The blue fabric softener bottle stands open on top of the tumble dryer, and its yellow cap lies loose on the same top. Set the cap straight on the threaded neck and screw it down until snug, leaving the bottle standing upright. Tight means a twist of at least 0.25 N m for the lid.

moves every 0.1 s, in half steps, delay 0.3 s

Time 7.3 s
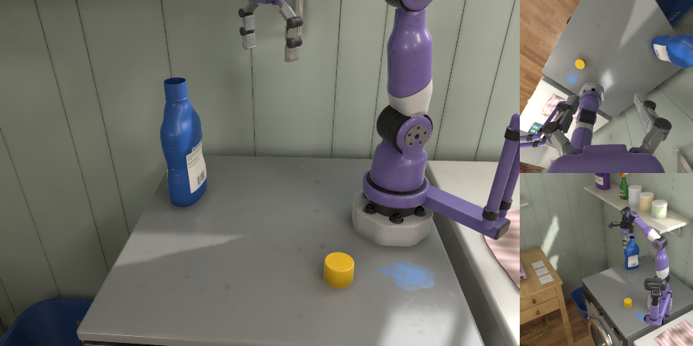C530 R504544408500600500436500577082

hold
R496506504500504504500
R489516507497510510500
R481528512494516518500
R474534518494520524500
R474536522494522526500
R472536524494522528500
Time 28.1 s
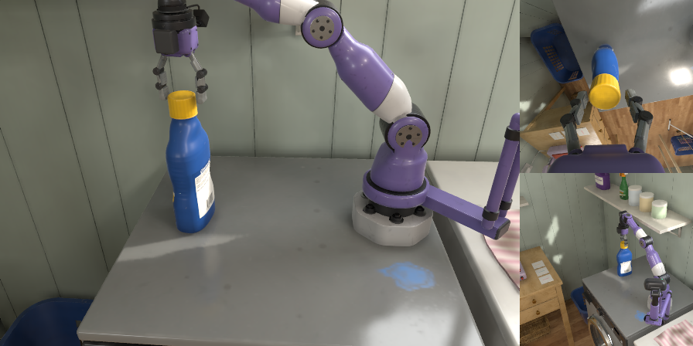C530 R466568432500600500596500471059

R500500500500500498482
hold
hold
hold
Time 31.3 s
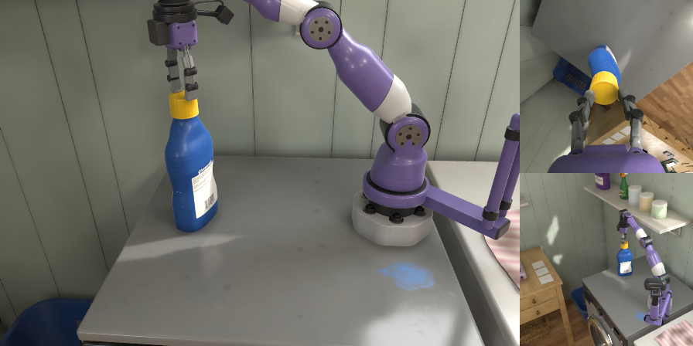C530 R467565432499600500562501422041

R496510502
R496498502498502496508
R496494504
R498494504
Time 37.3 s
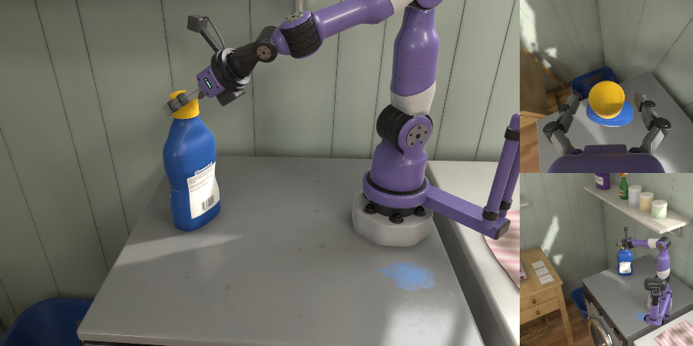C530 R466572433426556539547501588082

hold
R500500500500502500460
R500500500500502500460
R500500500500500500460
hold
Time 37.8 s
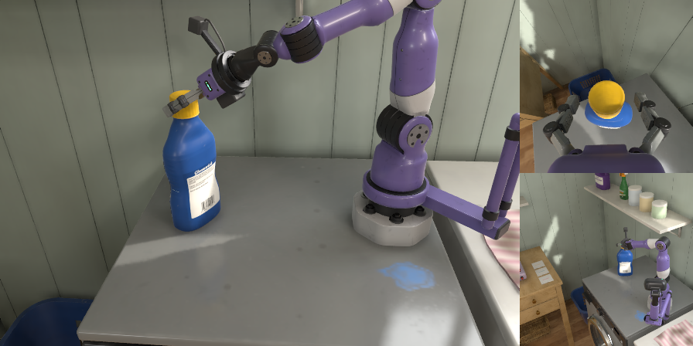C530 R466572433426554540547500588082

hold
R500500500500500500460
R500502498500500500460
R500504500500500500490
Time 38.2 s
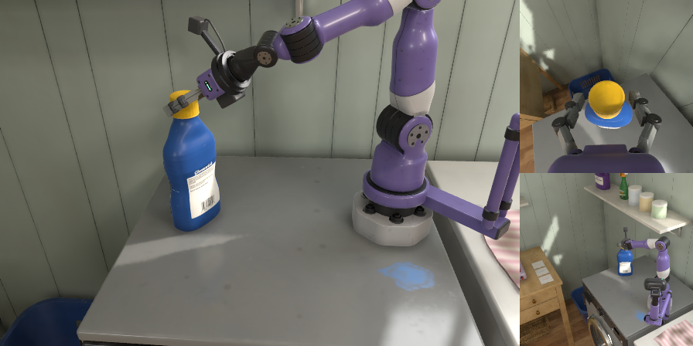C530 R466572433426554540548500588060

R500502500500500500490
R498498502500498498490
R497494506
R495492514500496500500
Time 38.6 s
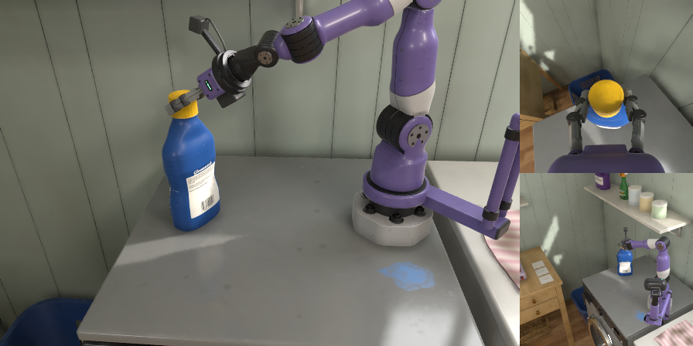C530 R466571433426554540548500588048

R492490521500492500500
R489490533500490502500
R487492539502488502500
R486490543502486502500
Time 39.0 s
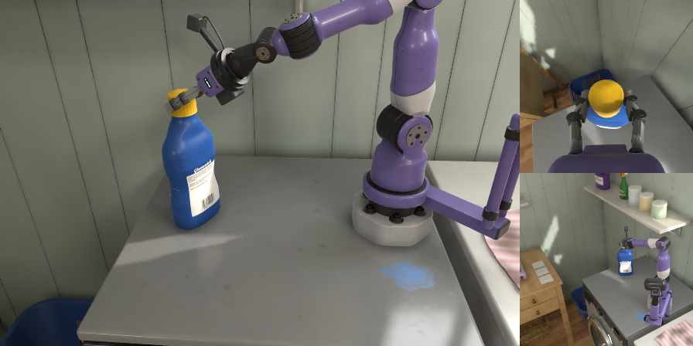C530 R465571435426555538545500589048

R486490543500484502500
R486492543500486502500
R486496541502488500500
R489498533502490500500
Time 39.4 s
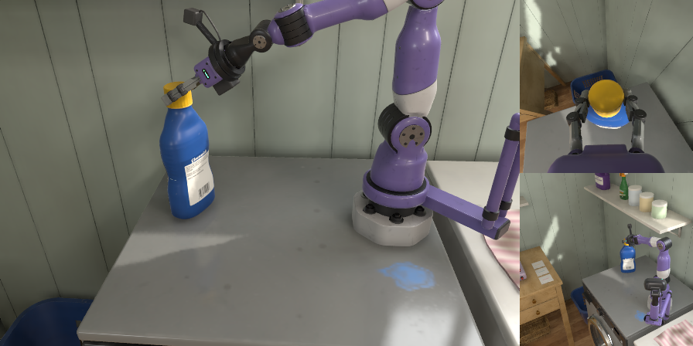C530 R462570444422555530536500593048

R492500525500492502500
R497502514500494502500
R499504506
hold
